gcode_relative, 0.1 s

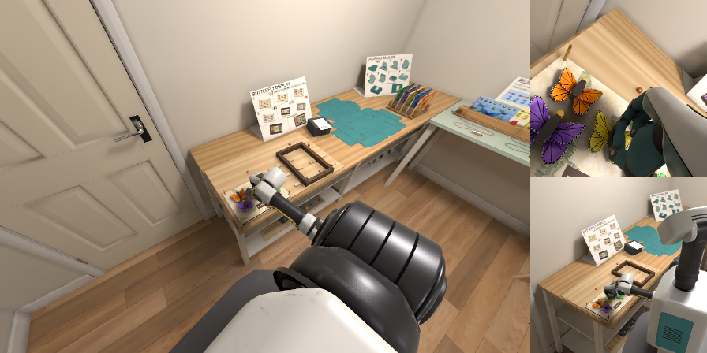R 436 -406 39, 4 -1 -100, 98 -21 5, 0, tips 17 40 105, 20 50 106, 7 44 66, -10 41 59, -21 40 53. Base. Head -46 49. Camera 41 -59 739, 46 -47 -75, -72 -70 0

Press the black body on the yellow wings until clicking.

M100 (middle) 0.0 1.0 -0.8
M100 (ring) -1.0 0.7 -1.4
